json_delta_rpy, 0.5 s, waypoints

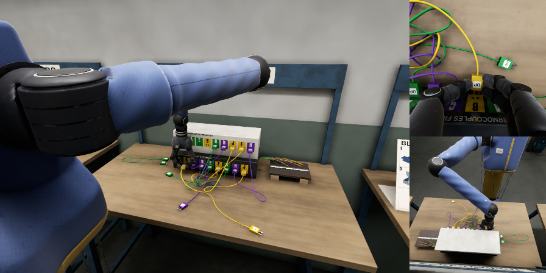R 783 -130 57, 5 2 -100, -1 100 2, 18, tips 0 -22 175, 15 19 177, -15 18 177. Base. Camera -222 -562 667, 88 27 -38, 29 -96 -2

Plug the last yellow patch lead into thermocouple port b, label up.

{"arm": {"position": {"x": 1.5, "y": -1.5, "z": -1.0}, "rotation": {"roll": 0.0, "pitch": -0.6, "yaw": 0.1}, "grip": 0.02, "thumb": {"thumb_x": 0.0, "thumb_y": 27.0, "thumb_z": -12.0}, "index": {"index_x": 0.0, "index_y": -20.9, "index_z": -8.5}, "middle": {"middle_x": 0.0, "middle_y": -20.5, "middle_z": -8.5}}, "base": {"forward": 0.0, "left": -0.1, "turn_left": 0.0}}
